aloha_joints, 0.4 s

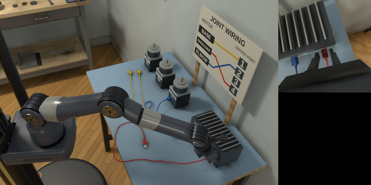R joints 19 74 28 18 57 -43, 785 -188 59, 43 13 -89, 29 -96 0, 36. Torso joints 526. Base. Camera 409 -776 1040, 7 72 -69, 100 -10 1
[0.333, 1.295, 0.484, 0.321, 1.000, -0.751, 0.33, 0.526, 0.000, 0.000, 0.000]

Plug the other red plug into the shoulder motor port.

[0.334, 1.168, 0.667, 0.303, 0.926, -0.690, 0.33, 0.526, 0.000, 0.000, 0.000]
